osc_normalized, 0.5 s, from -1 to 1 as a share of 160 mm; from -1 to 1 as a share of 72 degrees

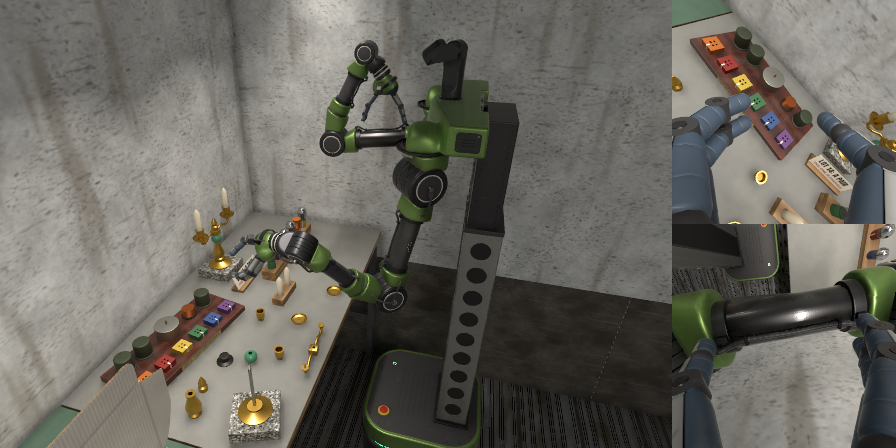R 269 -208 1389, 0 0 -100, 100 0 0, 126, tips 0 -75 146, 12 74 147, -12 74 147. L 579 413 1101, 80 22 -56, 50 -76 42, 62, tips 0 40 145, 12 -39 147, -12 -39 147. Base. Camera -22 1383 1854, 25 -83 -49, -96 -28 -1

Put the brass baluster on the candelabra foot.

[0.000, 0.000, 0.000, 0.000, 0.000, 0.000, -1.00, 0.000, 0.000, 0.000, 0.000, 0.000, 0.000, 0.000, 0.000, 0.000, 0.039, 0.402, -0.315, 0.048, 0.083, 0.206, 0.01, 0.000, 0.000, 0.000, 0.000, 0.000, 0.000, 0.000, 0.000, 0.000, 0.000, 0.000, 0.000]
